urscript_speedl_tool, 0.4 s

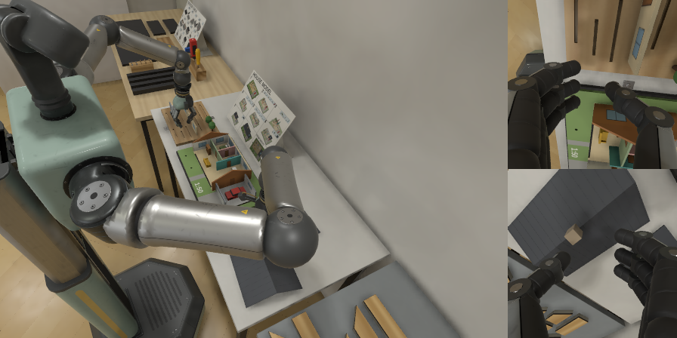R 91 834 518, 0 100 0, 26 0 96, 49, tips 0 -34 145, 23 32 146, 0 33 147, -23 33 147. L -277 891 1113, -7 100 -5, 90 9 43, 27, tips 0 23 145, 23 -21 147, 0 -21 147, -23 -21 147. Base. Camera 995, 5 73 68, 100 -7 0

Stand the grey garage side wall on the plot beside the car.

speedl(in_tool([0.000, 0.000, 0.000, 0.00, 0.00, 0.00]), a=5) # right
rq_move(156) # right
set_thumb([0.000, 0.000, 0.000]) # right
set_index([0.000, 0.000, 0.000]) # right
set_middle([0.000, 0.000, 0.000]) # right
set_ring([0.000, 0.000, 0.000]) # right
speedl(in_tool([0.271, -0.010, 0.032, 0.00, 0.00, 0.00]), a=5) # left
rq_move(201) # left
set_thumb([0.000, 0.000, 0.000]) # left
set_index([0.000, 0.000, 0.000]) # left
set_middle([0.000, 0.000, 0.000]) # left
set_ring([0.000, 0.000, 0.000]) # left
set_base([0.000, 0.000, 0.000])
